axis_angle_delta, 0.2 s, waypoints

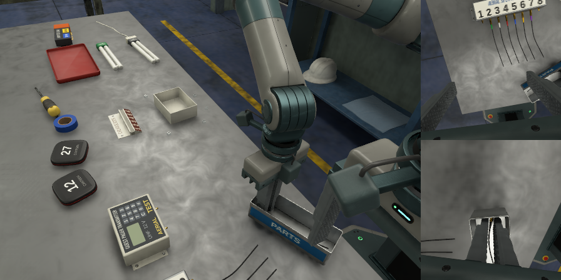R 528 -155 25, 0 0 -100, -98 -21 0, 10. L 595 94 221, 0 0 -100, 0 -100 0, 128. Camera 821 158 569, -33 -68 -66, -91 42 3

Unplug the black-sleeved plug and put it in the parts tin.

right position: 0.0 0.0 4.5; rotation: 0.25 0.97 0.03 0.1; gripper: 2.7
left position: 0.0 0.0 0.0; rotation: -0.21 -0.98 0.01 0.1
